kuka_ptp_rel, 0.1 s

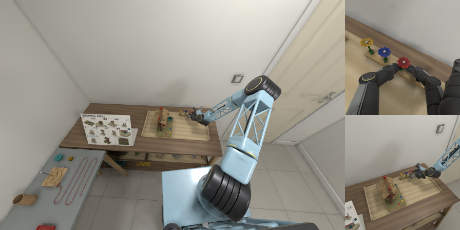R joints 41 69 31 114 -14 -41 45, 799 -93 63, 79 13 -59, 26 -96 13, 15, tips 0 -20 176, 30 125 157, 0 18 178, -30 125 157. Torso joints 651. Camera 17 195 998, 64 -7 -76, -10 -99 0

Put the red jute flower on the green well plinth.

PTP_REL {A1 -0.05, A2 0.09, A3 0.00, A4 -0.14, A5 0.02, A6 0.05, A7 -0.01}
GRIP(8.4)
SET_thumb({thumb_x 0.0, thumb_y 1.9, thumb_z 0.0})
SET_middle({middle_x 0.0, middle_y -1.0, middle_z 0.0})
